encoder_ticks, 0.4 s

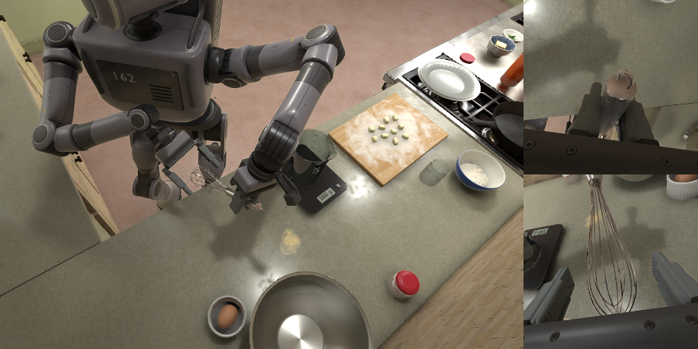R joints 68 -6 -72 103 -144 66 48, 376 222 130, 40 76 -51, 84 -53 -13, 94. L joints -24 130 25 93 -42 68 57, 469 342 192, 21 -28 -94, 63 -69 35, 24. Torso joints 360. Camera 792 380 838, -54 0 -84, -13 99 8
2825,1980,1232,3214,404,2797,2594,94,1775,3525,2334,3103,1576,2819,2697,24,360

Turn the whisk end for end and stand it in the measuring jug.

2828,1994,1240,3246,410,2815,2601,94,1776,3525,2334,3103,1576,2820,2697,14,360
